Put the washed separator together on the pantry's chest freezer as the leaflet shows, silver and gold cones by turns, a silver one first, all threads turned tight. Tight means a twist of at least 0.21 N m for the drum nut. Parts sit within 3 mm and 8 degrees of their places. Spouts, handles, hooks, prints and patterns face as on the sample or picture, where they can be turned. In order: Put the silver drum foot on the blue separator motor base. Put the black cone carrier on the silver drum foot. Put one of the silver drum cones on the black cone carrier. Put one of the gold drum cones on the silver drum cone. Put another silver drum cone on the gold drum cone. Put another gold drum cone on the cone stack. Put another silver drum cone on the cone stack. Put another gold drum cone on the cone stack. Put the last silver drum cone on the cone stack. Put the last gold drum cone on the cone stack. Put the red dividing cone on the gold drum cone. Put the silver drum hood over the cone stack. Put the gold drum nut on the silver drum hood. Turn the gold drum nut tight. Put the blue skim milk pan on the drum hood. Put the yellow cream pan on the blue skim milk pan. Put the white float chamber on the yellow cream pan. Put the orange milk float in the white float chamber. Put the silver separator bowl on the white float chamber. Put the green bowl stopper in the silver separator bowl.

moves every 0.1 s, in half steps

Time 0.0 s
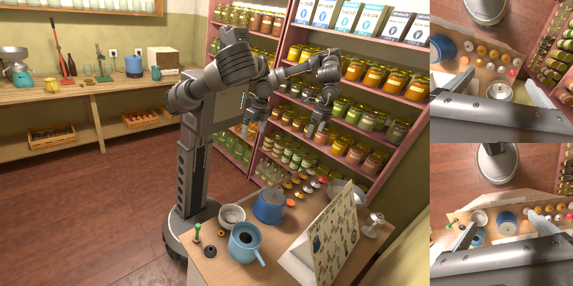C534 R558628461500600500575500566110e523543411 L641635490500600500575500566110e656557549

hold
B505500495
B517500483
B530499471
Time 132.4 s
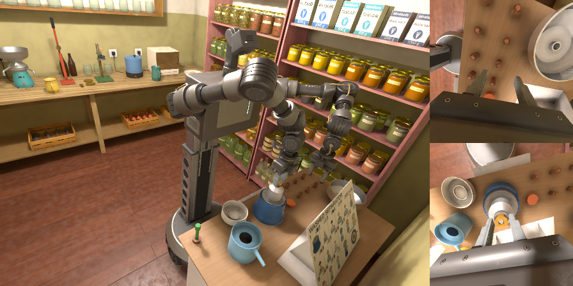C534 R588663425500600500580500560033e541552411 L650682463500600500567500426057e672588514

hold
R499500501499502499495
R499500501499502499495
R500500500500500500500
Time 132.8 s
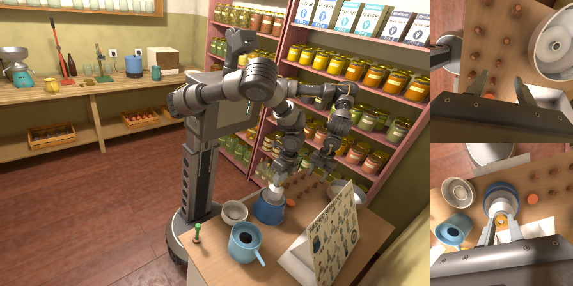C534 R588663425500600500581500559027e541552411 L650682463500600500567500426057e672588514

R500500500500508500495
R499502501500524500500
R499502501500552500500
R500502500500582500500
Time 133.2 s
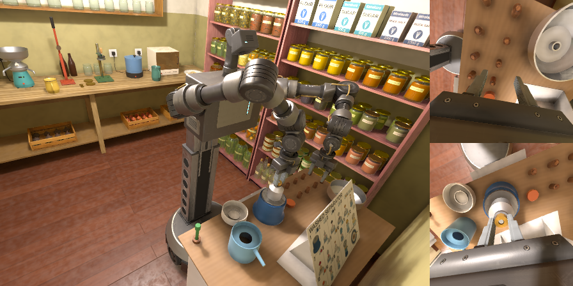C534 R588663425500600500590500544027e540553410 L650682463500600500567500426057e672588514

R500502500500604500500
R500502500500612500500
R500502500500614500500
R500502500500614500500e495520480
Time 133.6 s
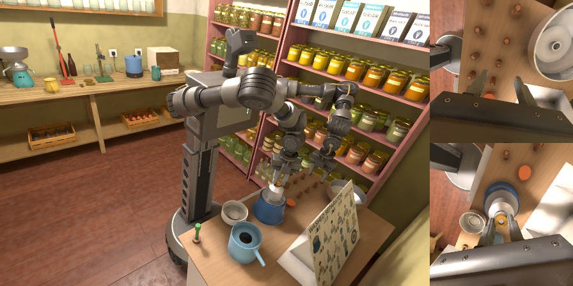C534 R588663425500600500595500470027e540558405 L650682463500600500567500426057e672588514

R500502500500614500500
R500502500500614500500
R500502500500612500500
R500502500500612500500e497520484
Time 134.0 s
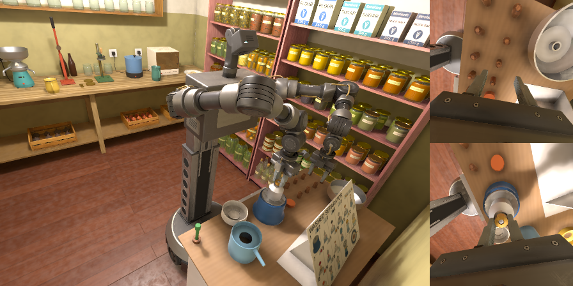C534 R588663425500600500545500411027e539562402 L650682463500600500567500426057e672588514

R500502500500614500500
R500502500500612500500
R500502500500614500500
R500502500500612500500
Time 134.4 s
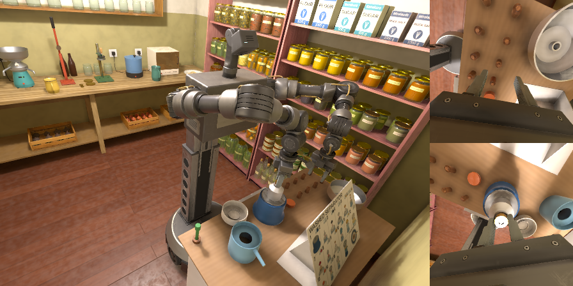C534 R588663425500600500467500406027e539567399 L650682463500600500567500426057e672588514

R500502500500612500500e499518490
R500502500500612500500
R500502500500612500500
R499500499500612500500
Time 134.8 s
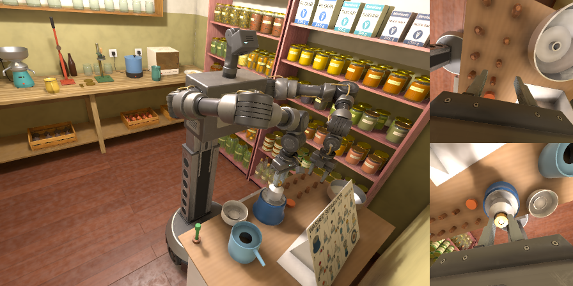C534 R588663425500600500409500458027e538571396 L650682463500600500567500426057e672588514

R499500499500614500500e501504499
R499500499500612500500e503498503
R499500499499614501500e501500501
R499500499500612500500e501496504
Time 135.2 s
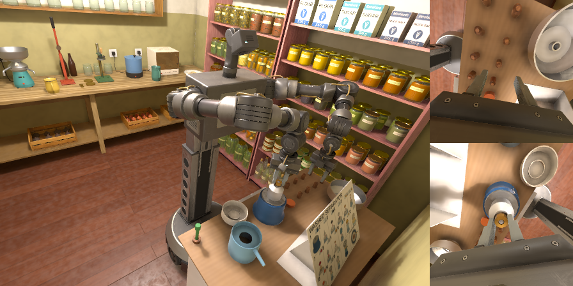C534 R588663425500600500407500536027e538572396 L650682463500600500567500426057e672588514

R499500499500612500500
R499500499500612500500e501506499
R499500499500614500500e503496503
R499500499500612500500
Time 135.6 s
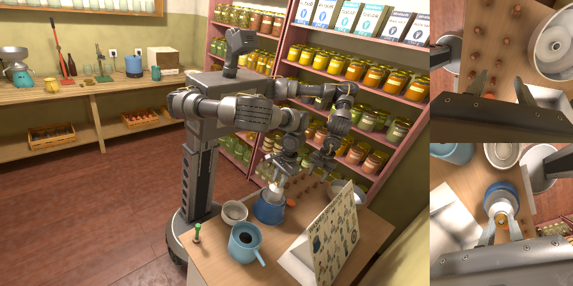C534 R588663425500600500462500592027e538572396 L650682463500600500567500426057e672588514

R499500499500612500500e500508497
R499500499500612500500e501508499
R499500499500588500500e501492504
R500500500500546500500
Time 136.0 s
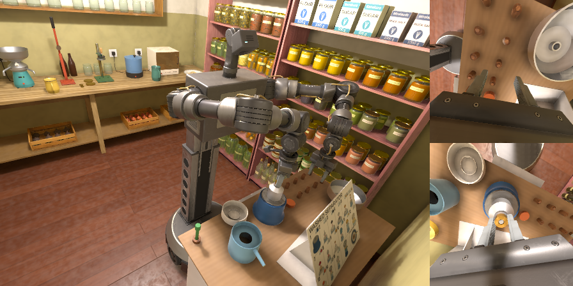C534 R588663425500600500534500594027e538573396 L650682463500600500567500426057e672588514

hold
hold
R500500500500500500510
R497500500500500500506
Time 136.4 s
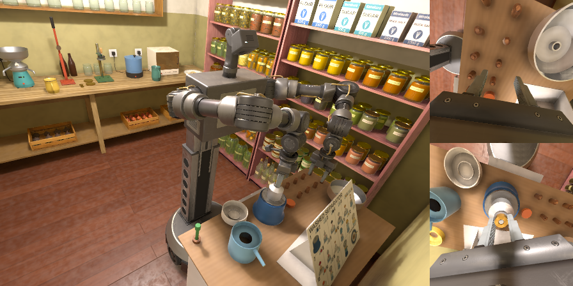C534 R588663425500600500540500592027e539572396 L650682463500600500567500426057e672588513

hold
R500500500
R500500500500492500500
R500500500500454500500
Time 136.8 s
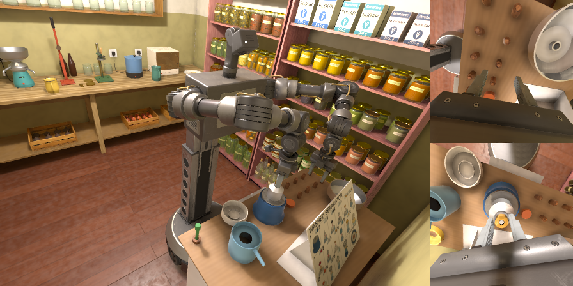C534 R588664425500600500535500594033e538572396 L650682463500600500567500426057e672588513

R500498500500412500500e501480510
R500498500500390500500
R499500501500386500500
R499500501500384500500e502478514
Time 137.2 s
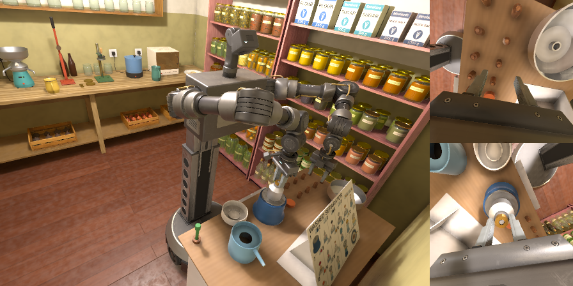C534 R588663425500600500460500592033e539568398 L650682463500600500567500426057e672588513

R500500500500384500500
R500500500500386500500
R500500500500384500500e501476516
R500500500500384500500
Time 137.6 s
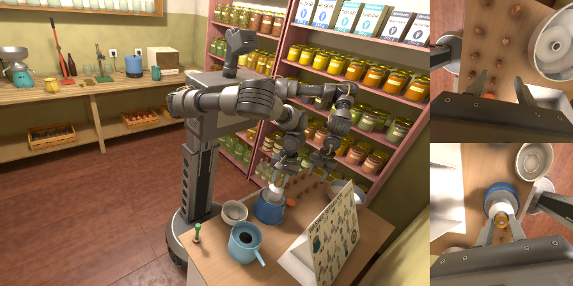C534 R588664425500600500406500533033e539564401 L650682463500600500567500426057e672588514

R500498500500384500500
R499498501500386500500e502476517
R500500500500386500500
R499500499500386500500e502476520
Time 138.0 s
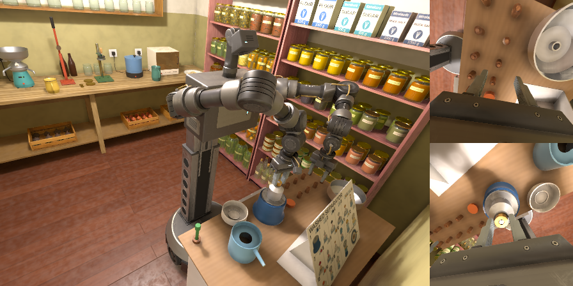C534 R588664425500600500412500453033e540559404 L650682463500600500567500426057e672588514

R500500500500384500500
R500498500500386500500
R500500500500386500500
R499500499501386499500e500492506
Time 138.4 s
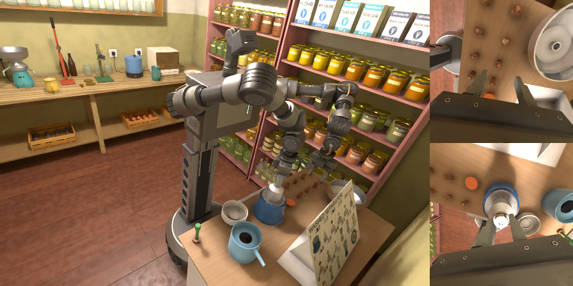C534 R588663425500600500474500403033e540555408 L650682463500600500567500426057e672588514

R499500501501386499500e499496501
R500500500500384500500e499502496
R500500500500384500500
R500500500500384500500e499504496
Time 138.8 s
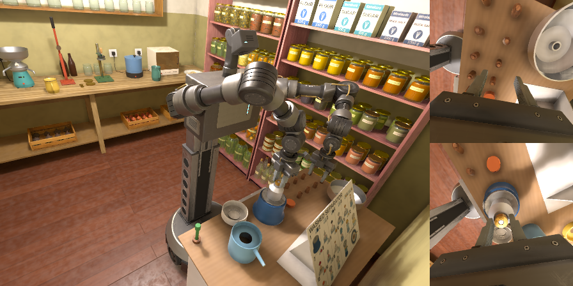C534 R588663425500600500553500415033e540555409 L650682463500600500567500426057e672588514

R499500501500386500500
R499500501500386500500e500502497
R499498499500384500500
R500500500500384500500e499504496
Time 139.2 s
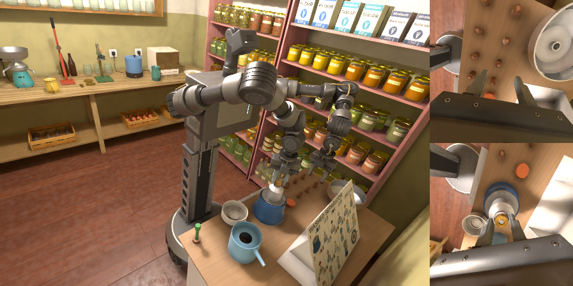C534 R588663425500600500598500481033e540554409 L650682463500600500567500426057e672588514

R500500500500384500500
R500500500500384500500
R500498500500392500500
R499500501500430500500
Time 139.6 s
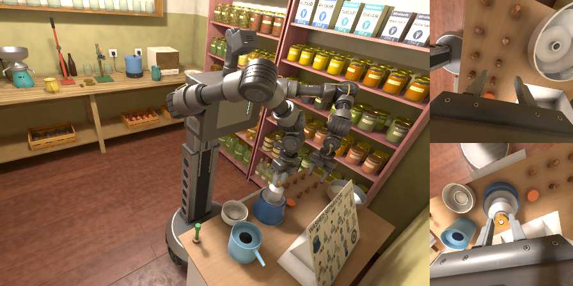C534 R588663425500600500583500555033e540553411 L650682463500600500567500426057e672588514

hold
hold
R499500499500500500495
R500498500
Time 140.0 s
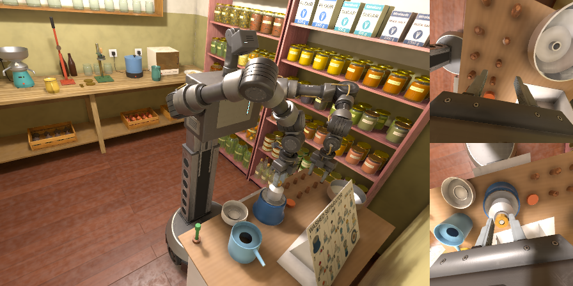C534 R588664425500600500580500560030e541552411 L650682463500600500567500426057e672588514

hold
R500500500500502500495
hold
R500500500500500500500
R500500500500502500505
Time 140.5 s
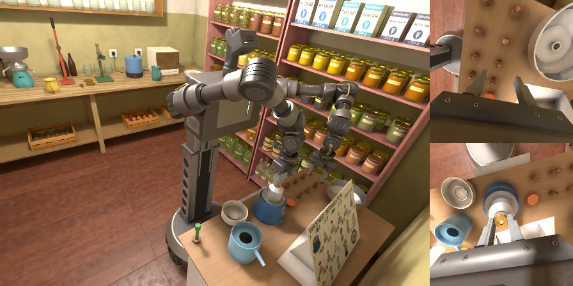C534 R588663425500600500580500559027e541552411 L650682463500600500567500426057e672588514

R500502500500516500500
R500502500500536500500
R500502500500568500500
R500502500500598500500
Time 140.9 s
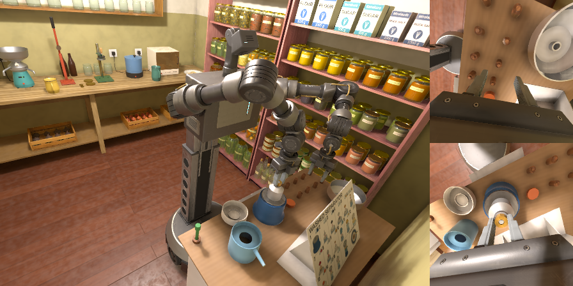C534 R588663425500600500593500537027e540554410 L650682463500600500567500426057e672588514

R499502499500612500500
R500502500500616500500
R500502500500616500500
R500502500500616500500
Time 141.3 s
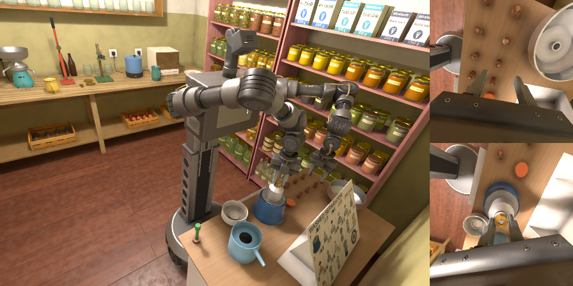C534 R588663425500600500591500459027e540558405 L650682463500600500567500426057e672588514

R500502500500616500500e497520481
R500502500500614500500
R500502500500616500500
R500502500500616500500
